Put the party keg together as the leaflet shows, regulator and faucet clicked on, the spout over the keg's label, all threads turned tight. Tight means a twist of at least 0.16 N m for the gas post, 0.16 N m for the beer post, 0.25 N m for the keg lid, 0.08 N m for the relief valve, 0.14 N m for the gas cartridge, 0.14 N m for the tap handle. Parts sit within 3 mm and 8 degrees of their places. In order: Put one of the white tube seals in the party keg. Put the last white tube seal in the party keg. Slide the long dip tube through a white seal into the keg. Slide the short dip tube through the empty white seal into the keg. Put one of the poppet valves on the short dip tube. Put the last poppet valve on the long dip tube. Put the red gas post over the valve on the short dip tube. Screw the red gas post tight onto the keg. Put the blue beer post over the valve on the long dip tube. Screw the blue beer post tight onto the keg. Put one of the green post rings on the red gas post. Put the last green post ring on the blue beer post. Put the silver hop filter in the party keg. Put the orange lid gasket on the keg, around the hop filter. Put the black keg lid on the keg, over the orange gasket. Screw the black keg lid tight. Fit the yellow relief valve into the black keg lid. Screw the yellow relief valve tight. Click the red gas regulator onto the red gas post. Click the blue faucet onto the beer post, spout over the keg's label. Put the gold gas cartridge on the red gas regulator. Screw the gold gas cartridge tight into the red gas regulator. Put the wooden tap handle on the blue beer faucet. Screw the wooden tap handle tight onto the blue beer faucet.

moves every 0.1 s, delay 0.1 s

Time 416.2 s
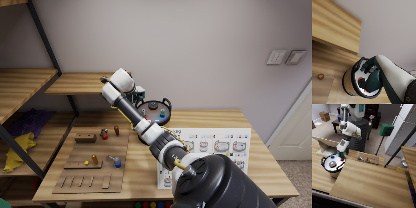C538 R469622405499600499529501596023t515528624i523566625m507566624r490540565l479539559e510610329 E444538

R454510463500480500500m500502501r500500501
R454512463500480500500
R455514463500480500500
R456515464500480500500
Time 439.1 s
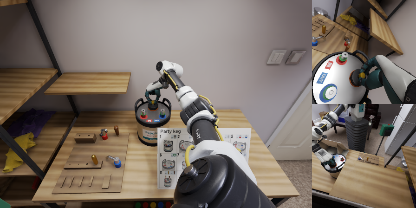C538 R496632426500600499404500527012t516533624i524559626m507561624r490540564l479539558e536584344 E444538

R501497497501529500500t499508498i499496499m499500500r500500497l501500497
R500498497500531500500t501508498i499495499m499498500
R500498498500534500500m500497499r500500497
R499498498500536500500t502505498m500497499r500500497l500500498
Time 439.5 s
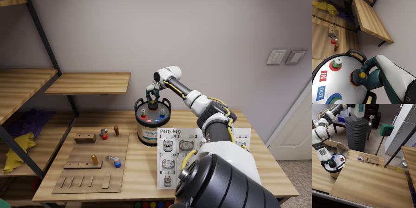C538 R495632425501600500421501561012t514534624i524560626m506562625r491540561l480539555e549585340 E444538

R499498498500539500500i499495498
R499498498500542500500r499501498l500501499
R499498498500547500500l500501499
R500498498501551500500
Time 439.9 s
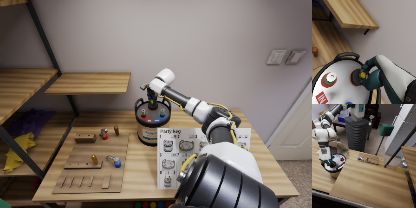C538 R495632425500600499462501592012t514534624i524560626m506562625r490541558l479540553e552588337 E444538

R500498499501557500500t502507499m500497499r500501499l500501499
R500498499500562500500t502508498i499494498
R500498499500563499500t501507498r500501499l500501499
R500498498500558498500t501508498r500501499
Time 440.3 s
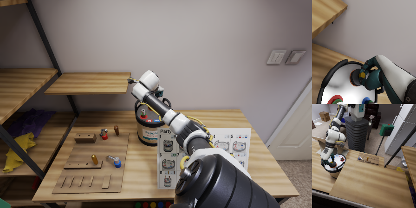C538 R495632425498600499536501593012t515534624i525560626m506561625r490542557l479541552e533602335 E444538

R500498498500550498500t501509498m500497499
R501498498500542499500r500501499
R501498498500534499500
R501498497500521499500t502507498
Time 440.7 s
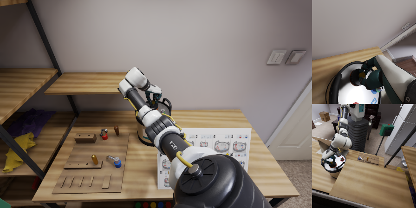C538 R495632425499600499585501553011t514534624i525560625m506562625r490542556l478541551e506598337 E444538

Rt502505498i498495499m500497499
Rt502506498
Rt501507498i498493498m500496498
Ri499493498
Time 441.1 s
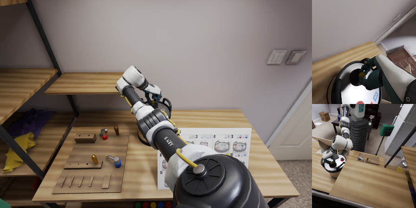C538 R495632425500600500591500541012t515534624i524561626m506562625r490543556l478541551e499592338 E444538

R501498498500489500500t500503499i499497499m500498499
R502498498500475501500t500499500i500501500m500501500
R502498498500465501500t500497500i500503500m500503500
R503498498500458501500
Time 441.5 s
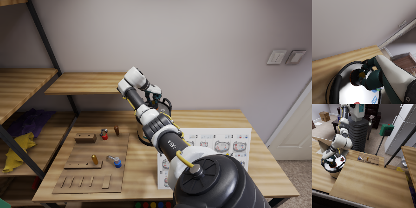C538 R496632425500600499578501563015t515533624i525562626m506563625r490543556l478541551e508599336 E444538

R502498499500449500500
R502498499500440500500m500499500
R501497498500437500500i500501500m500499500r500500501
R500496498500438501500
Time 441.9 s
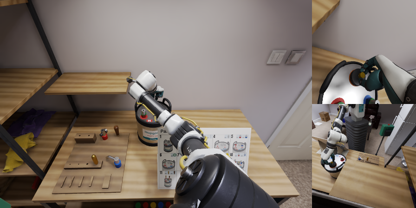C538 R496632426501600499527501596017t515531624i525563626m506564625r490543556l478541551e527603335 E444538

R499496498500444501500i500502500r500499501l500499501
R499497498500449502500r500499502
R499497499500454502500l500500501
R500497500500458501500l500500501
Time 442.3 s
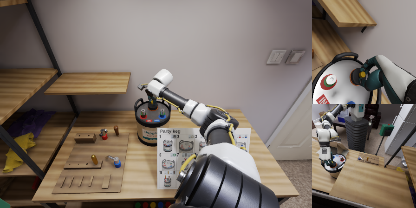C538 R495632425501600499455501589018t515531624i525565626m506564625r490542558l478541552e551590337 E444538

R500497500500461501500
R500497499500463501500t500503500i499492499m500501500r500499508l501498507
R500498499500467501500
R500498499501470500500t500503500
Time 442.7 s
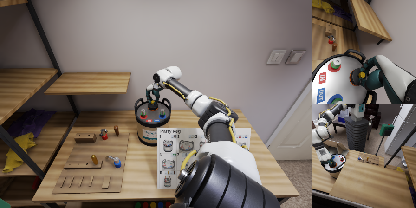C538 R496632425500600499418501557016t515532624i524562626m506564625r490541562l479539556e550585339 E444538

R501498499501471500500t500499500i499498499
R501498498501476500500t500503499i499497499m500498500r500500499
R500498497500494500500t500508498i499494498m500496499r500500497l500500498
R501498497500513499500t501509497i499493498m500496499l501500497
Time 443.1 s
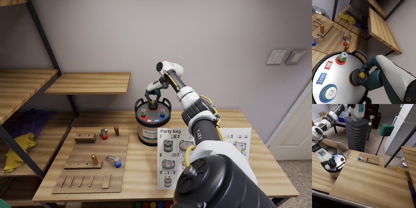C538 R496632426500600500403500526015t515533624i524561626m506564625r490541566l479539559e537585343 E444538

R501498496500525499500t500507498i499495498m500498499r500500497
R501498496501529500500t501503499i499497499m500501500r500500497l501501497
R500498497501532500500i499496499
R500498498500535500500t503504500i499495499m500499500r500500497
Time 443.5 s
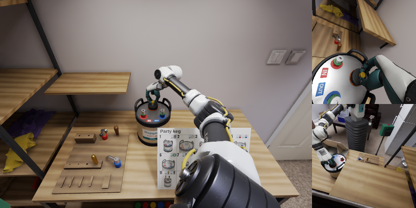C538 R496632425501600500416501554013t514534623i524561626m506563624r490540562l479539556e546585340 E444538

R499498498500537500500t502504499m500497499l500501498
R499498498500540500500t502505499i499494498r499501498
R499498498501544500500m500498499r499501498
R500498498500548500500t502504499l500501499
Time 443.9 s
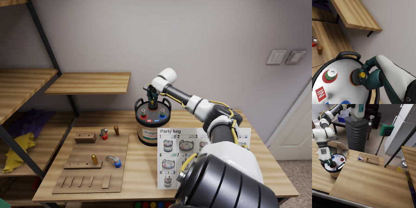C538 R496632425501600499452501588012t515534624i524561626m506562624r490541559l479541554e553586337 E444538

R500498499500553500500t502505498m500498499r500501498l500501499
R500499499500558500500t501504499l500501498
R500499499501563499500t501505499l500500499
R500498499501563499500t501507498r500501499l500500499
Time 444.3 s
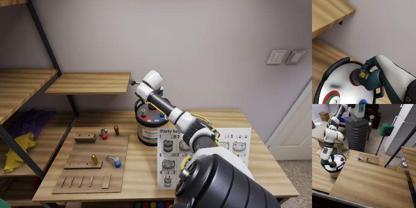C538 R496632425499600499521501598012t516534624i524561625m506562624r490542557l478542552e538600335 E444538

R500498498500556499500t501509498i498494499r500501499
R501498498500547499500
R502498499500540498500t502508498m500498500
R502498498t501504499i500497499m500499500
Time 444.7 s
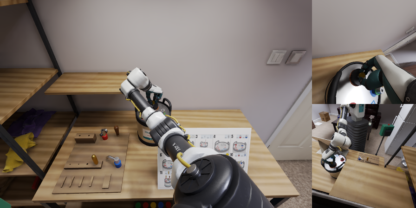C538 R496632425499600499580501560012t515534624i524560626m506562624r490543557l478542551e510600336 E444538

R501498498500496499500t500500499i501500500m500501500
R502499498500473500500t500498500i500502500m500502500
R503498498500460500500
R502498498500450500500m500501500
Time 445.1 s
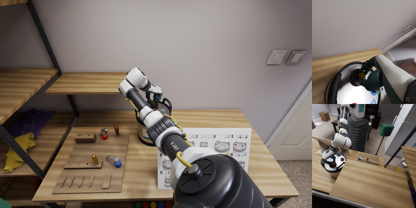C538 R496632425500600499575501566015t515532624i524562626m506563624r490543557l478542551e508599336 E444538

R501498498500442500500m500498500
R500498498500437501500
R500497498500437501500
R499496497500442501500i500500499
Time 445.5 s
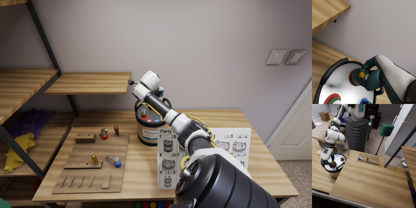C538 R496632426501600499510501599016t515531624i524563626m506562624r490543557l478542551e534602335 E444538

R498496498500447501500
R498497498500452502500i500498499
R499497499500457502500
R499497499500461501500m500499499
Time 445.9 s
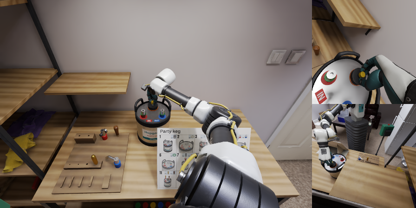C538 R496632425501600499446501584016t515532624i524564626m506562624r490543557l478542551e552588337 E444538

R499497499500463501500t500504500i499499500m500502501r500497510l501497508
R499497498500465501500
R500498498500469500500t500502500
R500498498501471500500t500503499i500497499m500499500r500500502
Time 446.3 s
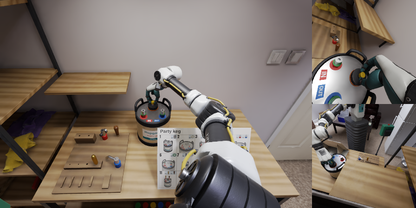C538 R496632425500600499413501550015t515534624i524564626m506563625r490540565l479539558e548585340 E444538

R500498498501473500500t500506497i500494498m500496498r500500497l500501498
R500498498501490500500t500505498i500495499m500497499l501500497
R500498498500510500500t500505498m500497499r500500497
R501497497500525499500t500507499r500500497l501500498
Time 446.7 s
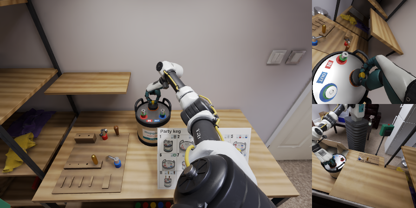C538 R496632426500600500404500528013t515533624i524561625m506561624r490540563l479539557e536585343 E444538

R501497497500529500500t500508498r500500497l500500498
R500498497500531500500l500500498
R500498498501534500500t502507498i499496499m500497499r500500497l500500498
R499498498501536500500l500501498
